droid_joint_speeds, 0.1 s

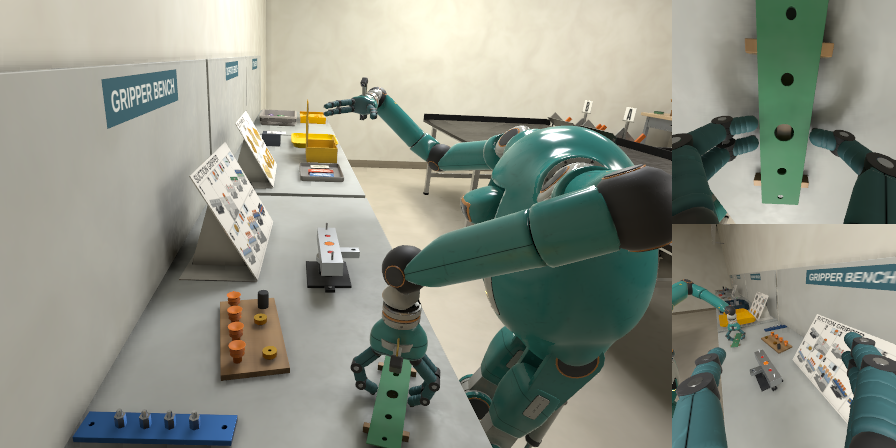R joints 53 59 9 79 -54 85 -140, 523 -285 379, 24 96 -13, 97 -24 3, 126, tips 0 -75 146, 12 74 147, -12 74 147. L joints 49 106 -63 118 -88 60 24, 321 460 9, -1 1 -100, 100 -7 -1, 50, tips 0 34 131, 12 -33 132, -12 -33 132. Torso joints 469. Base. Camera 338 1076 536, 14 -93 -35, -98 -17 5

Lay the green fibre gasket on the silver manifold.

[0.00, 0.00, 0.00, 0.00, 0.00, 0.00, 0.00, 0.00, 0.000, 0.000, 0.000, 0.000, 0.000, 0.000, 0.000, 0.000, 0.000, 0.00, 0.01, 0.01, 0.00, 0.01, 0.01, -0.01, 0.72, 0.000, -0.010, 0.000, 0.000, 0.000, 0.000, 0.000, 0.000, 0.000, 0.000, 0.000, 0.000, 0.00]
